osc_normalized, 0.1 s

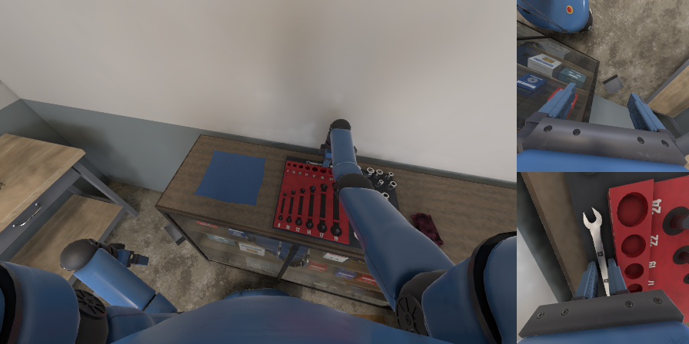R 683 -358 1022, 0 -1 -100, -96 27 0, 21. L 278 449 1003, 12 0 -99, 0 100 0, 94. Base. Camera 104 -4 1743, 60 -3 -80, -5 -100 0

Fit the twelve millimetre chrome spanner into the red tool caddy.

[0.000, 0.000, 0.000, 0.000, 0.000, 0.000, 1.00, 0.000, 0.000, 0.000, 0.000, 0.000, 0.000, -1.00, 0.000, 0.000, 0.000]
